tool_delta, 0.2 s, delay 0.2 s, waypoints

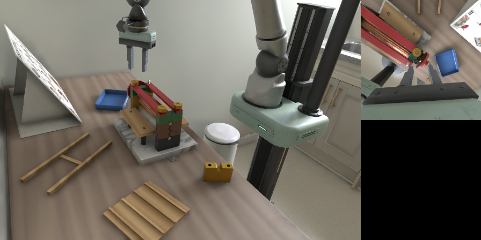R -122 301 856, 0 100 0, -95 0 30, 38. Base. Camera 506, 4 50 86, 100 -8 0

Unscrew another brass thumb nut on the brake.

R538492514500500530499 B500501500
